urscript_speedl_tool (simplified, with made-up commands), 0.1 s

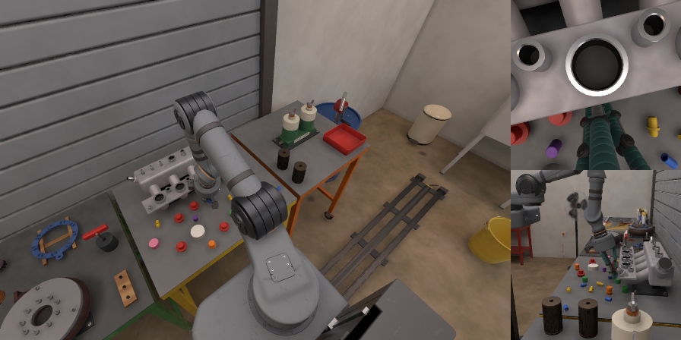R -220 854 574, -21 94 27, 39 -17 90, 15. Base. Camera 1715, 0 76 65, 100 0 0

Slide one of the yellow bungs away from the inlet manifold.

speedl(in_tool([-0.025, -0.010, -0.010, 0.00, 0.00, 0.00]), a=5)
rq_move(225)
set_base([0.000, 0.000, 0.00])
